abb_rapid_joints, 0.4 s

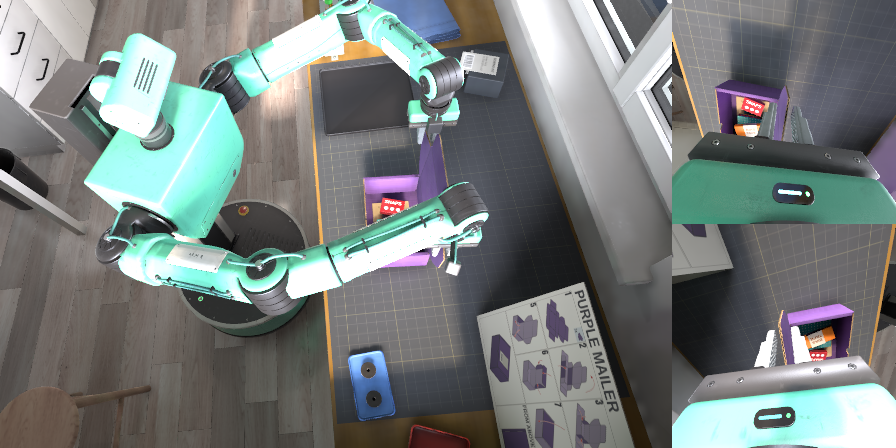R joints 109 1 -101 42 110 -98 -70, 743 -18 201, -2 -1 -100, -94 -35 3, 22. L joints 106 43 -87 86 102 -105 -23, 633 268 202, -3 -1 -100, 93 37 -3, 22. Torso joints 477. Base. Camera 700 -398 1101, -21 37 -90, 94 33 -8
T_ROB_R: MoveAbsJ [108.6,1.4,-100.6,42.4,110.2,-98.2,-69.8], vmax, fine, tool0;
T_ROB_R: g_MoveTo 22.0;
T_ROB_L: MoveAbsJ [105.6,42.8,-87.2,86.0,102.1,-104.8,-23.2], vmax, fine, tool0;
T_ROB_L: g_MoveTo 21.9;
Set_torso [477.3];
Set_base [0.0,0.0,0.0];

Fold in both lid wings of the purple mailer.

T_ROB_R: MoveAbsJ [108.4,1.3,-100.6,42.3,110.1,-98.2,-69.9], vmax, fine, tool0;
T_ROB_R: g_MoveTo 0.0;
T_ROB_L: MoveAbsJ [105.4,42.9,-87.2,86.2,102.2,-104.7,-23.2], vmax, fine, tool0;
T_ROB_L: g_MoveTo 0.0;
Set_base [-0.1,0.1,0.0];
